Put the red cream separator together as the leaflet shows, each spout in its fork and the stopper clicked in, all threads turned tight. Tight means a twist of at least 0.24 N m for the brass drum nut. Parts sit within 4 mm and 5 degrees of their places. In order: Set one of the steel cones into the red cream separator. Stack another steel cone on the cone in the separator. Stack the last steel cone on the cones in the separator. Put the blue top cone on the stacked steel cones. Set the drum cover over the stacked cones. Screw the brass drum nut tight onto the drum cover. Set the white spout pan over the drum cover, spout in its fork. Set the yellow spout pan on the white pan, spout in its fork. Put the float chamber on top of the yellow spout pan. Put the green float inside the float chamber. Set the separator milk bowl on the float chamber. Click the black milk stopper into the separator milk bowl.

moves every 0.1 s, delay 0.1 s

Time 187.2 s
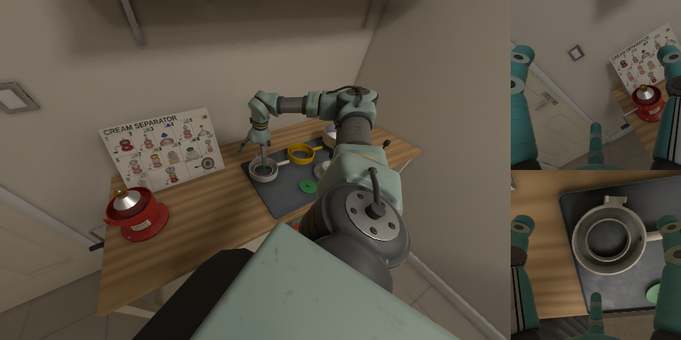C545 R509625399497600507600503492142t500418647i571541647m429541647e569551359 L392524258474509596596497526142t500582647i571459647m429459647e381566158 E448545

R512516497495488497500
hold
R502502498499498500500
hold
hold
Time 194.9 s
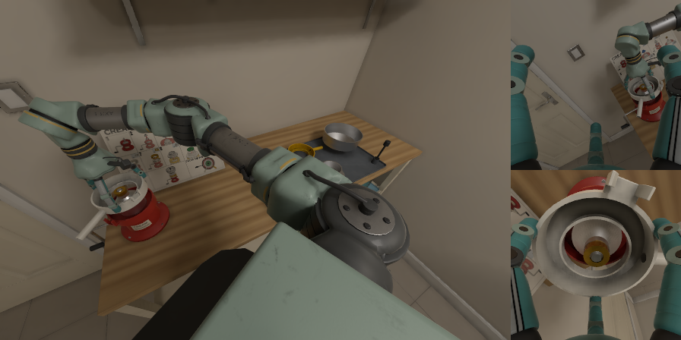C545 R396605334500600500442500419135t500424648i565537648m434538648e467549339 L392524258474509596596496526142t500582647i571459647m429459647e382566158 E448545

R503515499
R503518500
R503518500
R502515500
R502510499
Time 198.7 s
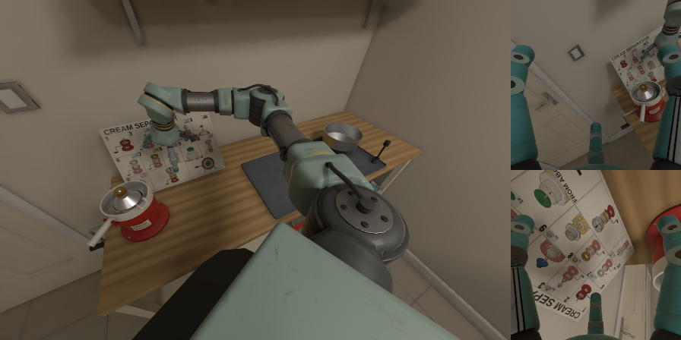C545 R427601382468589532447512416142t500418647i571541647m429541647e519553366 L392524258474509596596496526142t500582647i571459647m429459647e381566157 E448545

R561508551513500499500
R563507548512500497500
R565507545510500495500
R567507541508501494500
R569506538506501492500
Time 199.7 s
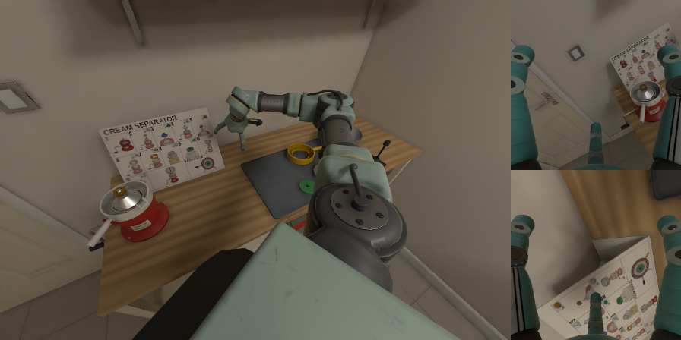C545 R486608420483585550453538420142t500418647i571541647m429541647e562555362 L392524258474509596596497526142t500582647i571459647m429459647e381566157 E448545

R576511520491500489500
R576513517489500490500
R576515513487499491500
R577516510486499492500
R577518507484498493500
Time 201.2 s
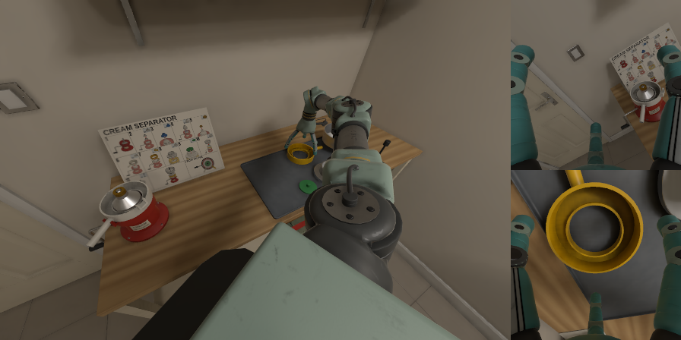C545 R563631427500600499464499407142t500418647i571541647m429541647e569559358 L392524258474509596596496526142t500582647i571459647m429459647e381566157 E448545

hold
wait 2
R499498498
R498498497
R498498497
hold
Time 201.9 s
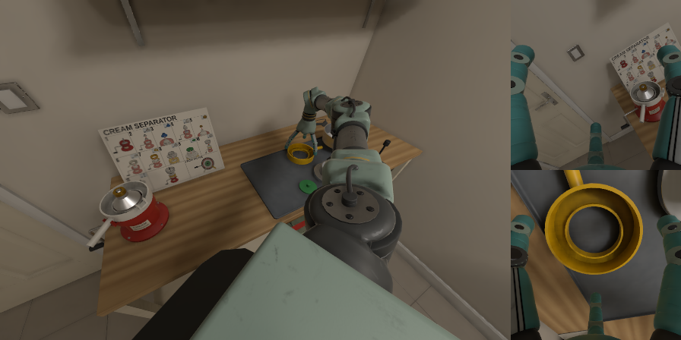C545 R563632427500600499464500407142t500418647i571541647m429541647e569559358 L392524258474509596596497526142t500582647i571459647m429459647e381566157 E448545

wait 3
R501499499
R502501499501501500500
R503504500
R503510500502501500500
R503516500
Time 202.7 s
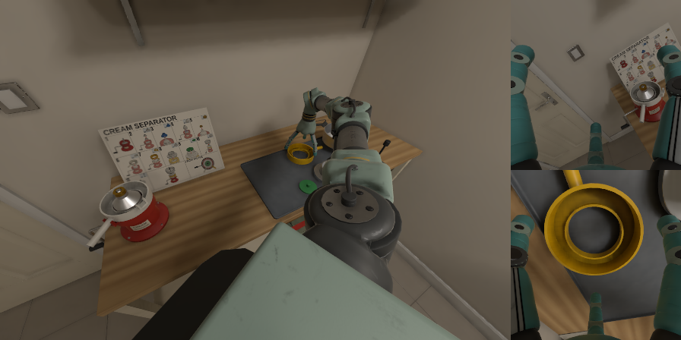C545 R564633427500600500463500407142t500418647i571541647m429541647e569559358 L392524258474509596596497526142t500582647i571459647m429459647e381566157 E448545

R501521499
R501521499
R500517499
R501511499
R500505498
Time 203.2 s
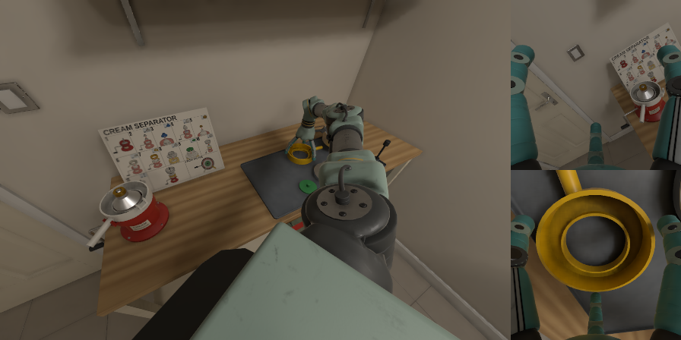C545 R564642428500600501463501407142t500418647i571541647m429541647e566564359 L392524258474509596596497526142t500582647i571459647m429459647e381566157 E448545

hold
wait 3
Rt500505500i496498500m504498500
Ri496497500
Ri496498500m504498500
Ri497498500m499500500
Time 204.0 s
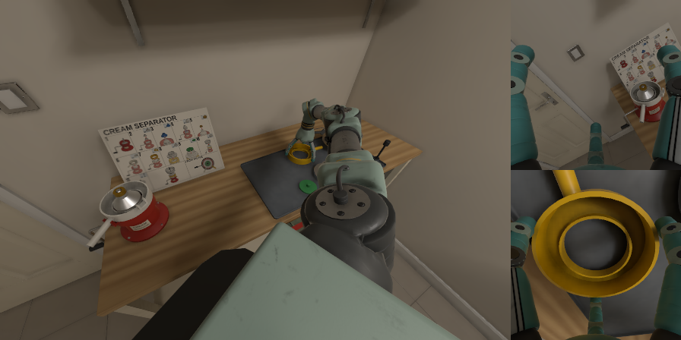C545 R564643428500600501463501407140t500422647i567539647m432539647e566564359 L392524258474509596596497526142t500582647i571459647m429459647e381566157 E448545

Rt500507502i490494503m511494503
Rt500517504i478487505m524486505
Rt500526504i467481504m535480504
R497495498m533481504
R493492497
R485486497503501500500
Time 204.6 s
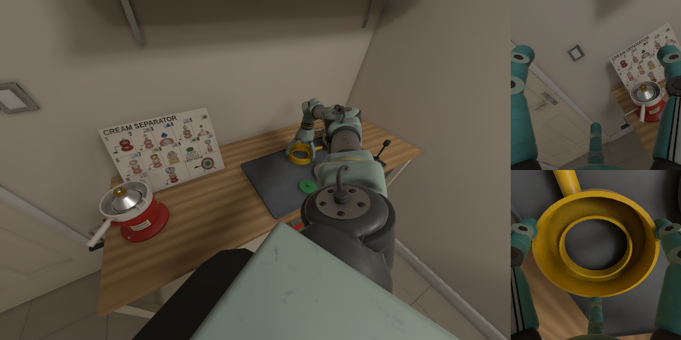C545 R563642427500600501463501407135t500424648i565538647m434538647e567563359 L392524258474509596596497526142t500582647i571459647m429459647e381566157 E448545

R476479496506502499500
R464470497510503499500
R454464497515504500500
R444459498519506502500
R439458498522507503500
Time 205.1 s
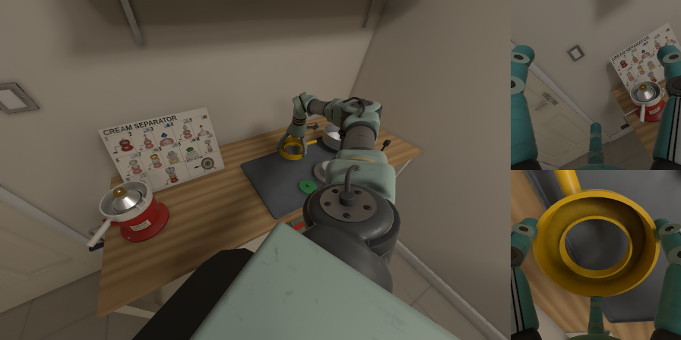C545 R547630427502598518458517411135t500424648i565538647m434538647e576556355 L392524258474509596596497526142t500582647i571459647m429459647e381566157 E448545

R435458497522508505500
R433461495521508507500
R431464493519507510500
R430468490517507512500e483497509 Le500500501
R429473488513507513500
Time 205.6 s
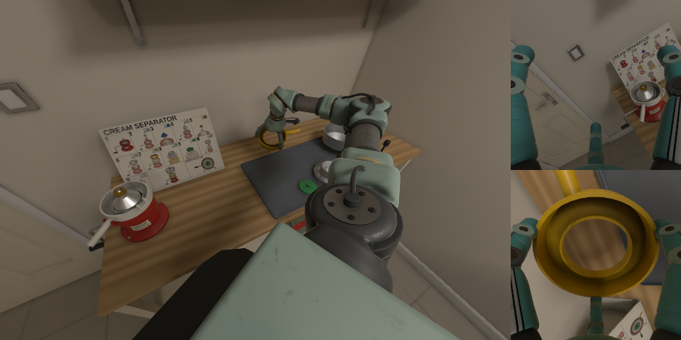C545 R518614427496588547446537425135t500424648i565538647m434538647e576555356 L392524258474509596596497526142t500582647i571459647m429459647e381566158 E448545

R428478485510506514500
R428484482506506514500
R428488479502506514500
R428491476498505513500
R429492473495505513500e454503514
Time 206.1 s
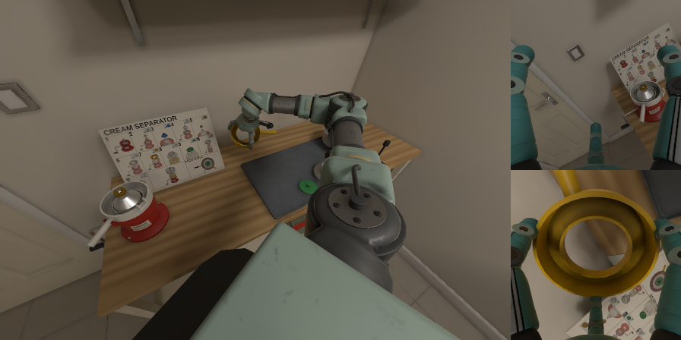C545 R486608420483582555432531434135t500424648i565538647m434538647e561556362 L392524258474509596596496526142t500582647i571459647m429459647e381566157 E448545

R430493470493505512500e449502513
R431492467491505511500e447499511
R433492464490505509500e447501508
R435490461489505508500e443500506
R437489458488506506500e442498503
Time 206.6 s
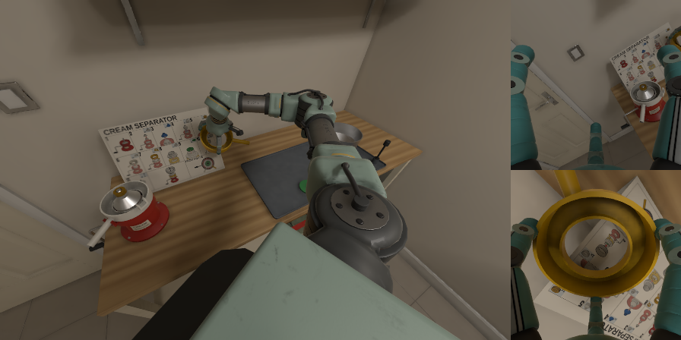C545 R455605406474585546423511437135t500424648i565538647m435538647e540556366 L392524258474509596596496526142t500582647i571459647m429459647e381566157 E448545

R439488455487506505500
R441486453487506504500i468480504m532480504
R443485450486507502500
R446484448486507500500
R448483445486507499500
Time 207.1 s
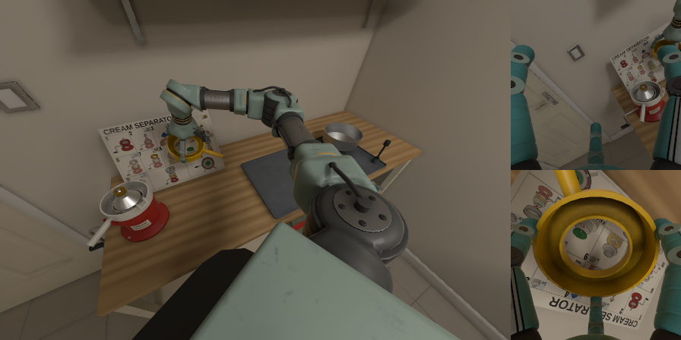C545 R429600385474592530417495445135t500424648i565538648m435538647e515553365 L392524258474509596596496526142t500582647i571459647m429459647e381566158 E448545

R451482443486508497500
R453482441486508495500
R456480440487508493500
R459480438488508492500
R463480437489509490500
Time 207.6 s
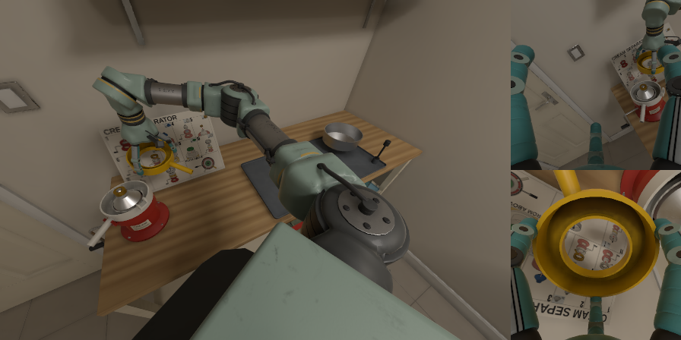C545 R408593359484598513410491457135t500424648i565538648m434538647e488546354 L392524258474509596596496526142t500582647i571459647m429459647e381566158 E448545

R467482438490509489500
R473489444492508490500
R479498454494506491500
R487509468496504494500
R493517481497503496500
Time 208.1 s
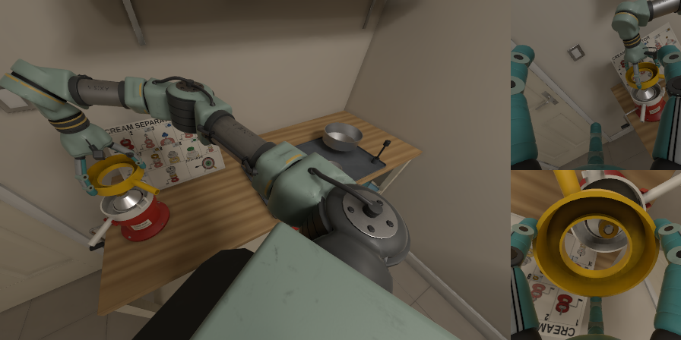C545 R397590337500600503405501468135t500424648i565538648m434538647e467541338 L392524258474509596596496526142t500582647i571459647m429459647e382566158 E448545

R498519491
R501516497
R502509499
R502503500
hold
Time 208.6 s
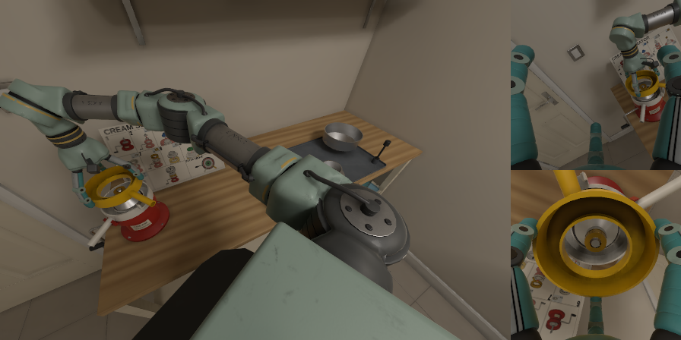C545 R396596334502600501405502470135t500424648i565538648m434538647e465545336 L392524258474509596596496526142t500582647i571459647m429459647e382566158 E448545

hold
hold
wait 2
R503499501
R504499501i469480503m531479503
R504499501
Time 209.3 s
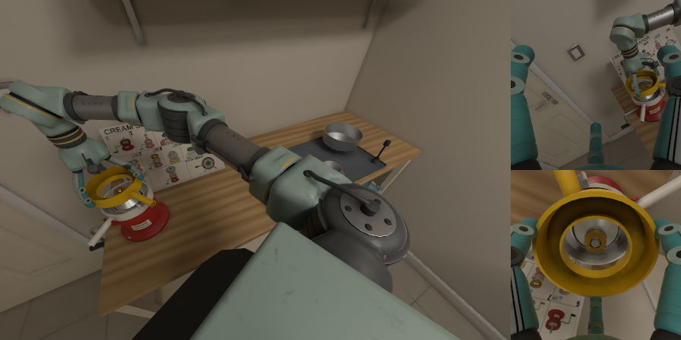C545 R396596334501600501405502470135t500424648i565538648m434538647e466545337 L392524258474509596596496526142t500582647i571459647m429459647e382566158 E448545

hold
R503498500
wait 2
R502500499
R503502499
R503507499
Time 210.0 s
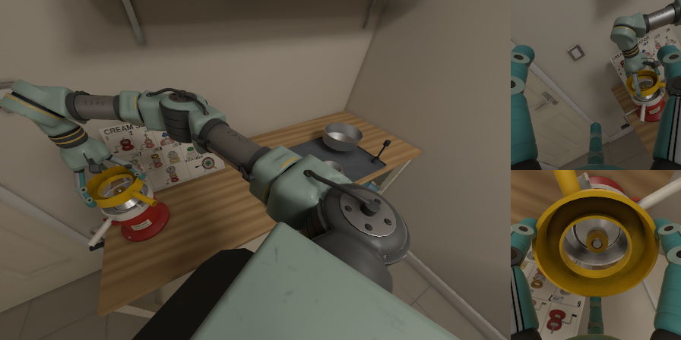C545 R396596334501600501405502469135t500424647i565537648m434537647e466545337 L392524258474509596596496526142t500582647i571459647m429459647e382566158 E448545

R503512499499499501500
R503517499
R503519499
R502517499
R502513499
